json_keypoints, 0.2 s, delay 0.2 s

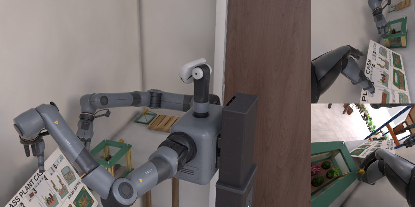R 514 189 186, 19 11 -98, -49 87 0, 17, tips 17 29 124, 25 63 124, 6 61 125, -14 43 56. L 450 500 333, 1 -1 -100, -76 64 -1, 96, tips 17 13 122, 29 -106 123, 6 -107 125, -18 -107 121. Camera -452 1289 1015, 44 -81 -39, -88 -47 -3
{"right": {"points": [491.8, 176.0, 303.6, 523.2, 173.2, 186.4, 505.1, 205.1, 186.5], "thumb": [16.9, 28.9, 123.8], "index": [25.0, 63.1, 124.2], "middle": [5.6, 61.0, 124.8], "ring": [-13.6, 42.9, 56.3]}, "left": {"points": [449.3, 500.5, 453.3, 405.9, 537.1, 332.7, 494.5, 462.3, 333.8], "thumb": [16.9, 12.7, 121.9], "index": [29.1, -106.0, 123.5], "middle": [5.6, -106.9, 124.6], "ring": [-18.0, -107.0, 121.0]}}

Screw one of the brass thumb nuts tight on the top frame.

{"right": {"points": [491.4, 176.4, 293.3, 520.0, 179.8, 176.3, 509.2, 199.0, 176.2], "thumb": [17.8, 40.6, 120.9], "index": [25.0, 58.2, 122.7], "middle": [5.6, 55.0, 122.5], "ring": [-13.4, 42.3, 56.7]}, "left": {"points": [449.2, 500.4, 453.3, 405.7, 537.1, 332.7, 494.4, 462.3, 333.9]}}
